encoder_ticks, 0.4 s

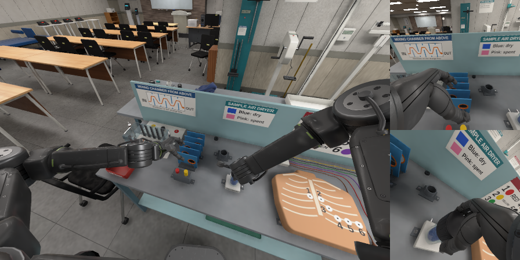R joints 107 23 -146 124 -136 69 -33, 437 -166 137, -1 0 -100, 87 -49 -1, 67, tips 12 0 104, 18 79 106, 3 80 106, -11 79 102, -23 78 91. L joints 69 58 -92 132 24 -53 116, 462 87 236, 11 -60 -79, -99 -17 0, 64, tips 12 -1 105, 20 -78 106, 5 -78 105, -9 -34 55, -18 -32 50. Torso joints 840. Base. Camera 135 7 692, 70 5 -71, 7 -100 0
3267,2311,381,3464,503,2835,1676,67,12,0,104,18,79,106,3,80,106,-11,79,102,-23,78,91,2839,2711,1006,3553,2322,1445,3371,64,12,-1,105,20,-78,106,5,-78,105,-9,-34,55,-18,-32,50,840,0,0,2048

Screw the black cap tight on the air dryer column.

3258,2533,372,3495,191,2581,1234,67,12,0,104,18,79,106,3,80,106,-11,79,102,-23,80,90,2840,2711,1006,3553,2324,1445,3371,64,12,-1,105,20,-78,106,5,-78,105,-9,-34,55,-18,-32,50,839,0,0,2048
